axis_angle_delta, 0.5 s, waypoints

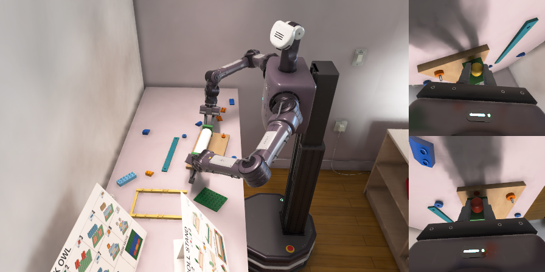R 406 -210 59, 8 42 -90, -98 18 0, 26. L 459 98 57, 18 -74 -65, 89 -16 43, 27. Base. Camera 338 1364 1177, 5 -80 -60, -100 -5 -1

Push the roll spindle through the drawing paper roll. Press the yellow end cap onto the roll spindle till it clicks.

right position: 0.2 1.4 0.0; rotation: -0.82 -0.24 0.52 0.6; gripper: 0.0
left position: -0.3 -2.1 0.0; rotation: 0.95 0.29 0.10 0.7; gripper: 0.0
base: 0.0 0.0 0.0
